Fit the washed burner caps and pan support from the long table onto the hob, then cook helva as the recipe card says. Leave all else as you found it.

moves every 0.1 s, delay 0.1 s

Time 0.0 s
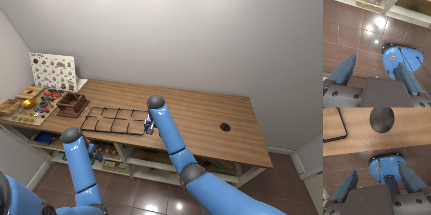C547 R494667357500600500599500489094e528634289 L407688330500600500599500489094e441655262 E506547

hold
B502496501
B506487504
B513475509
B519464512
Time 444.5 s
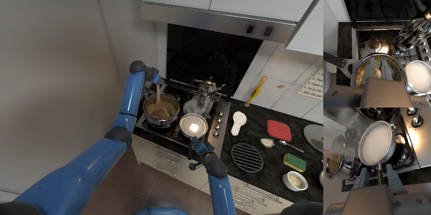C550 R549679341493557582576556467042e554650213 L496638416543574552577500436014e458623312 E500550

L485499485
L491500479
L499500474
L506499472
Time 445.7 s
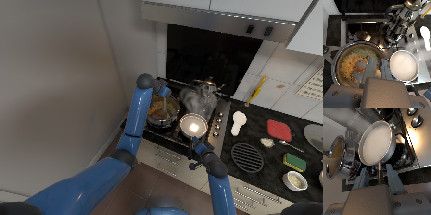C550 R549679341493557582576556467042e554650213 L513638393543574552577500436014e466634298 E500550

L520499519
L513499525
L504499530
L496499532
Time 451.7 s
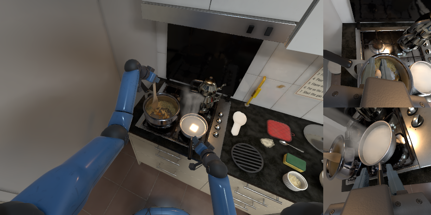C550 R550679341493557582576556467042e554650213 L492638418544573552577500436014e455623312 E500550

L500499472
L509499472
L515500474
L520500478
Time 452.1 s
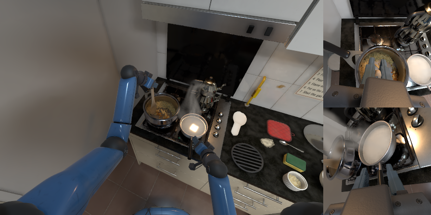C550 R550679341493557582576556467042e554650213 L493638406544573553577500436014e456631304 E500550

L523500483
L524500490
L523500496
L520499501
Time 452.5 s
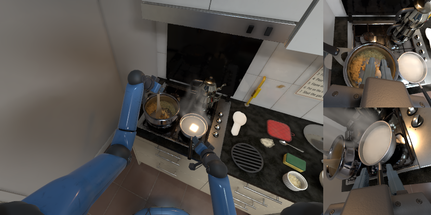C550 R549679341493557582576556467042e554650213 L503638400544573552577500436014e461633301 E500550

L515499505
L510499508
L507500510
L504500510
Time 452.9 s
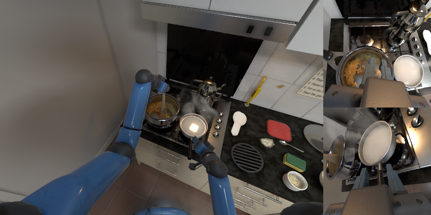C550 R549679341493557582576556467042e554650213 L509638403544573552577500436014e463630303 E500550

L502499510
L499500510
L498499511
L497499511
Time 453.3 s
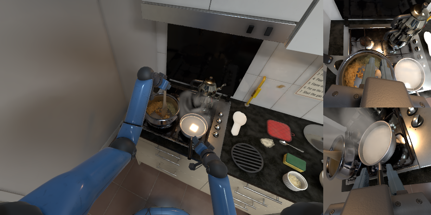C550 R549679341493557582576556467042e554650213 L509638407544573552577500436014e464627307 E500550

L495500511
L493499512
L490499512
L486499512
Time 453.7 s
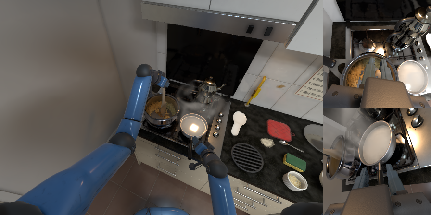C550 R549679341493557582576556467042e554650213 L507638413544573552577500436014e463624310 E500550

L483500510
L480500507
L479499504
L479499498
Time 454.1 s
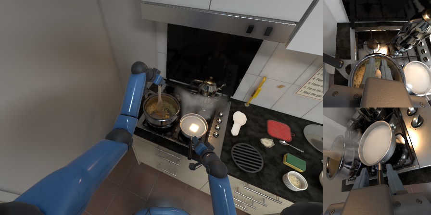C550 R549679341493557582576556467042e554650213 L499638417544573552577500436014e459622312 E500550

L481499491
L484500484
L490500478
L499500474
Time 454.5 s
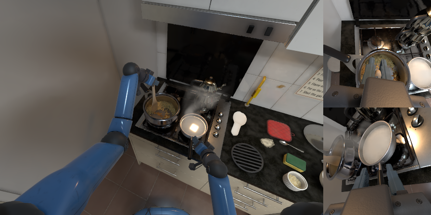C550 R549679341493557582576556467042e554650213 L492638412544573552577500436014e455628307 E500550

L506500472
L515500472
L522500473
L528499476
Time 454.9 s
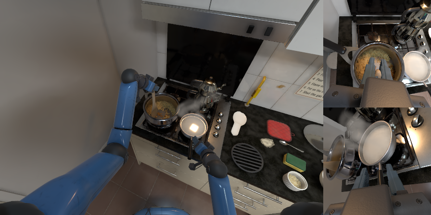C550 R550679341493557582576556467042e554650213 L496638400544573553577500436014e458635299 E500550

L532500481
L534500489
L534499497
L531499505
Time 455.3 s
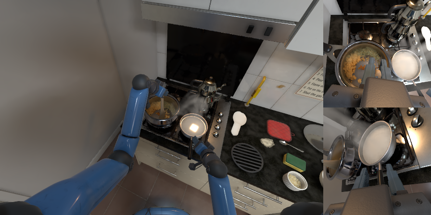C550 R549679341493557582576556467042e554650213 L509638393544573552577500436014e464636297 E500550

L527500512
L520500519
L513500525
L504499529
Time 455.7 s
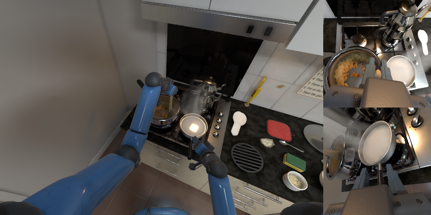C550 R549679341493557582576556467042e554650213 L521638401544573552577500436014e469629303 E500550

L495499532
L486499533
L479499532
L473499528
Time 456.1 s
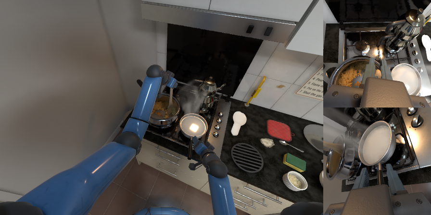C550 R549679341493557582576556467042e554650213 L517638413544573552576500436014e467620312 E500550

L468499523
L465500517
L465499510
L466499502
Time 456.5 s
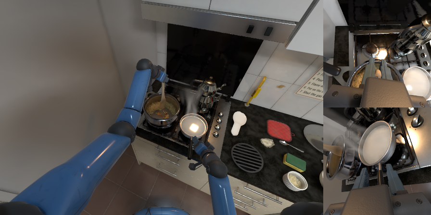C550 R549679341493557582576556467042e554650213 L503638423544573552577500436014e461616317 E500550

L468500495
L473500486
L480499480
L487500474
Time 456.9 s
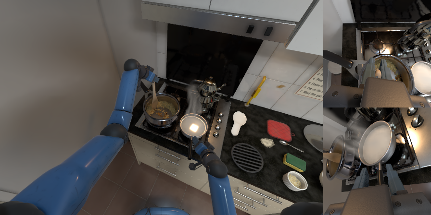C550 R549679341493557582576556467042e554650213 L491638419544573552577500436014e455623312 E500550

L494500472
L499500482
L501500494
hold
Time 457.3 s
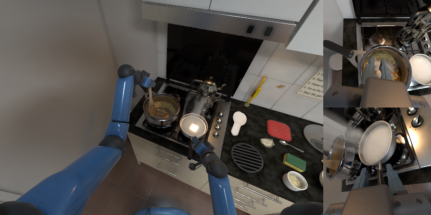C550 R549679341493557582576556467042e554650214 L488638410544573553577500436014e454628308 E500550

hold
hold
L500499499
hold
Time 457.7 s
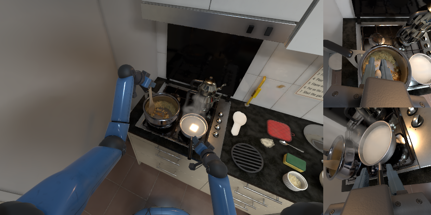C550 R549679341493557582576556467042e554650213 L488638410544573552577500436014e454628307 E500550

hold
hold
hold
hold
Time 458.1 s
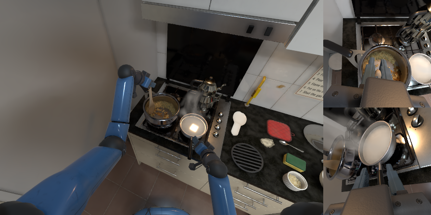C550 R549679341493557582576556467042e554650213 L488638410544573552577500436014e454628307 E500550

hold
hold
hold
hold
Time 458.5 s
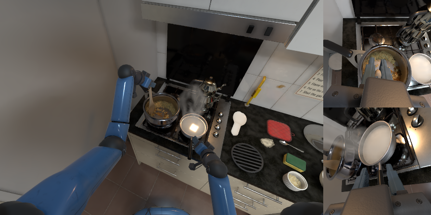C550 R549679341493557582576556467042e554650213 L488638410544573552577500436014e454628307 E500550

hold
hold
hold
hold
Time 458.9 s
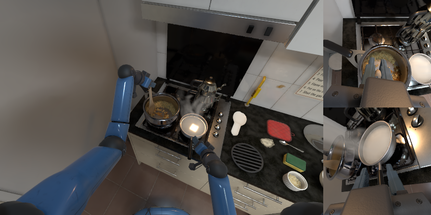C550 R549679341493557582576556467042e554650213 L488638410544573552577500436014e454628307 E500550

L506499485
L514499471
L521500467
L526500470
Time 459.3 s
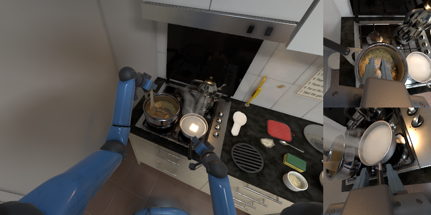C550 R550679341493557582576556467042e554650213 L493638401544573553577500436014e456634301 E500550

L532500476500500499500
L534500483
L535500491
L534500498
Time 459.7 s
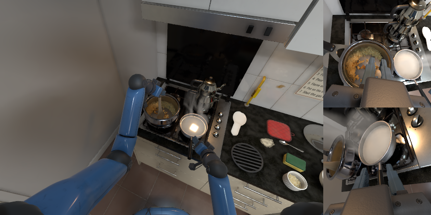C550 R549679341493557582576556467042e554650214 L506638393544573553577500436014e462637296 E500550

L531499505
L527499512
L520500520
L513500525
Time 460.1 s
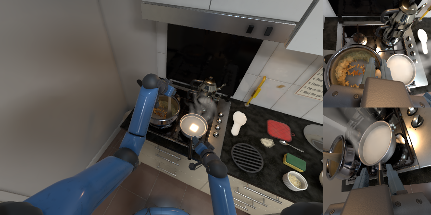C550 R549679341493557582576556467042e554650213 L520638398544573552577500436014e468631301 E500550

L504499530
L495499533
L486499533
L479499532
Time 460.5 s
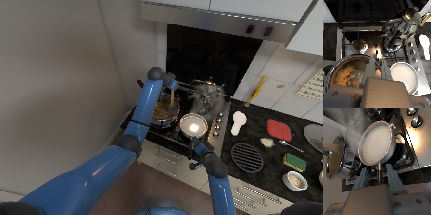C550 R549679341493557582576556467042e554650213 L519638411544573552577499436014e468622309 E500550

L472499528
L468499522
L466500515
L465499509
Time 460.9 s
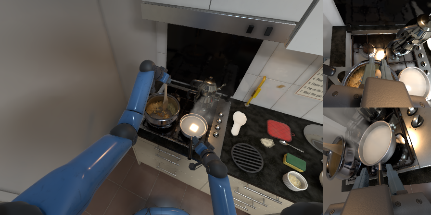C550 R549679341493557582576556467042e554650213 L506638422545573552577499436014e462617316 E500550

L467500500
L471500493
L477500485
L484499479
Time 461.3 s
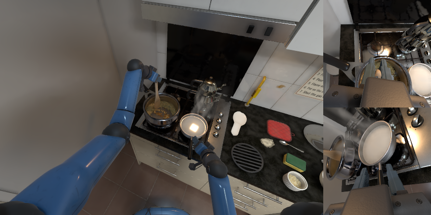C550 R549679341493557582576556467042e554650213 L494638420545572553577499436014e456621313 E500550

L493499475
L500500473
L509500472
L516500474
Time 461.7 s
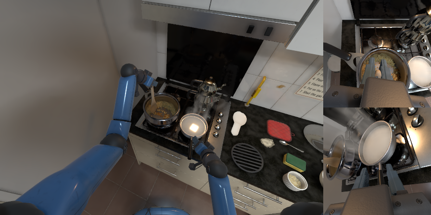C550 R549679341493557582576556467042e554650213 L491638409544572553577500436014e456630305 E500550

L520500478
L523499483
L524499489
L522500495
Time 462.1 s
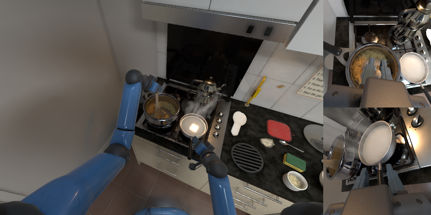C550 R549679341493557582576556467042e554650213 L500638401544573553577500436014e460633301 E500550

L519500501
L516500506
L511500509
L507499510
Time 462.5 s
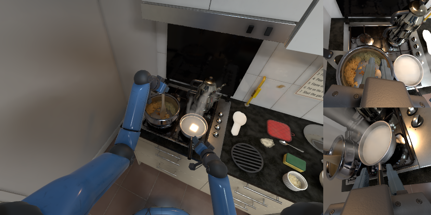C550 R549679341493557582576556467042e554650213 L508638402544573553577500436014e463631303 E500550

L504499510
L501499510
L499500510
L498499510
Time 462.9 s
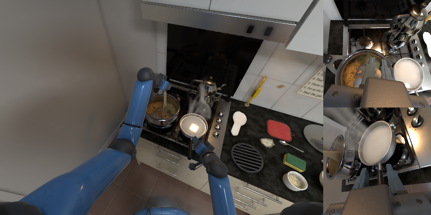C550 R549679341493557582576556467042e554650213 L510638406544573552577499436014e464628306 E500550

L497499510
L495500511
L493499513
L490499513
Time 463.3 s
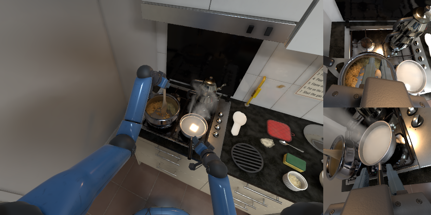C550 R549679341493557582576556467042e554650213 L508638411544573552577499436014e463625309 E500550

L486500512
L483500510
L480499507
L479499503
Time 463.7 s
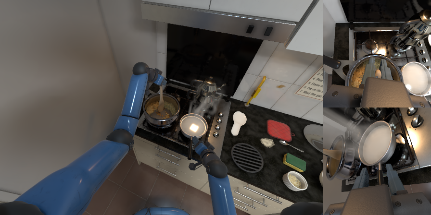C550 R549679341493557582576556467042e554650213 L502638416545573552577499436014e460623312 E500550

L479499497
L481500491
L485500485
L490499479
